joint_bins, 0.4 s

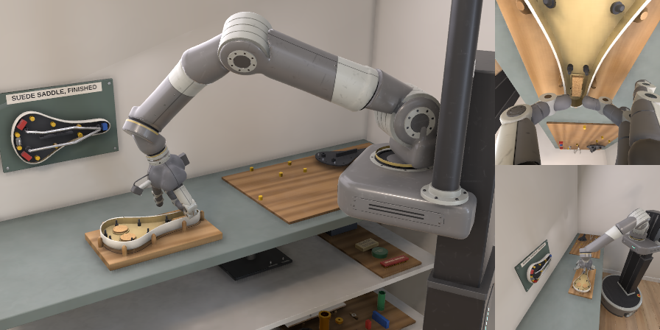R joints -38 60 -37 86 1 67 13, 614 49 59, -18 -32 -93, 86 -52 1, 17, tips 0 -22 158, 30 108 171, 0 18 160, -30 96 176. Torso joints 863. Base. Camera -241 1350 803, 42 -83 -37, -89 -46 -1

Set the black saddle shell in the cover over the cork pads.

126 121 126 130 123 135 126 28 128 129 128 128 133 124 128 128 128 128 144 118 128 128 128 128
